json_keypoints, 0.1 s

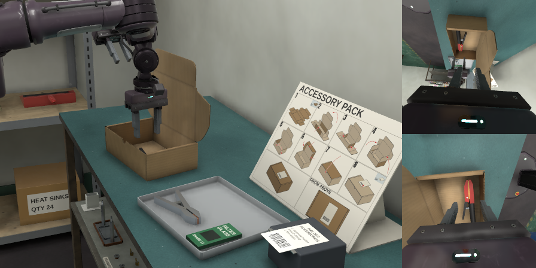R 511 -57 118, 0 0 -100, -100 -1 0, 53. L 560 194 272, 3 -71 -70, 100 1 3, 30. Base. Camera -169 -1370 660, 51 78 -35, 84 -54 1
{"right": {"points": [511.2, -56.8, 237.7, 547.8, -56.6, 117.8, 474.8, -57.2, 117.7]}, "left": {"points": [556.8, 278.9, 356.3, 585.4, 193.9, 272.7, 535.4, 193.5, 271.1]}, "base": [0.0, 0.0, 0.000]}

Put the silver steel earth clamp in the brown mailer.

{"right": {"points": [511.9, -106.9, 247.0, 548.7, -106.8, 126.9, 474.2, -107.4, 127.1]}, "left": {"points": [557.8, 277.8, 356.3, 586.4, 193.1, 272.5, 536.3, 192.6, 270.8]}, "base": [0.0, 0.2, 0.000]}
